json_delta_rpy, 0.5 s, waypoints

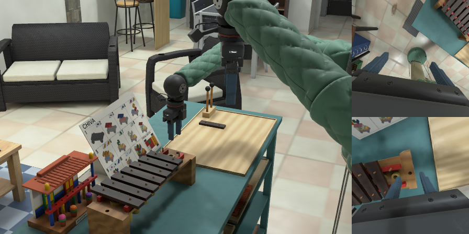R 763 -312 204, 1 -1 -100, -43 -90 0, 48. L 589 317 635, 0 0 -100, 0 -100 0, 110. Base. Camera 645 1303 1003, 6 -91 -41, -100 -7 0

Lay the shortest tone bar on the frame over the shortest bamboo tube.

{"right": {"position": {"x": -57.5, "y": -186.0, "z": -24.9}, "rotation": {"roll": -0.1, "pitch": 0.5, "yaw": 1.5}}, "left": {"position": {"x": 0.2, "y": -1.0, "z": 0.5}}}
